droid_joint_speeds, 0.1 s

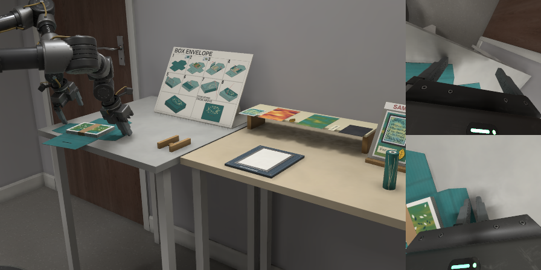R joints 90 8 -111 82 -51 -15 -52, 627 -17 16, 37 22 -90, 57 -82 4, 14. L joints 105 22 -130 123 -74 -20 141, 480 284 40, 29 31 -91, 69 59 42, 110. Torso joints 683. Base. Camera 222 -1683 576, 37 87 -33, 91 -40 -3

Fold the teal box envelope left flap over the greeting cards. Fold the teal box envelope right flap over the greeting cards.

[0.00, -0.01, 0.00, 0.01, -0.01, -0.01, 0.02, 0.87, 0.04, 0.07, 0.00, 0.17, 0.00, -0.18, 0.16, 0.00, 0.000, 0.000, 0.000, 0.00]
